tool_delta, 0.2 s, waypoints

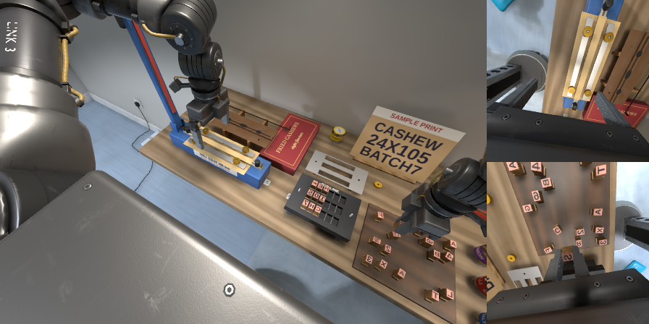R 412 514 181, 1 100 -1, -49 0 -87, 19. L -88 412 422, 0 100 0, 53 0 85, 110. Base. Camera 621, 0 80 60, 100 0 0

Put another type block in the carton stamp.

R442488501501499501481 L500500500500500500500 B500500500
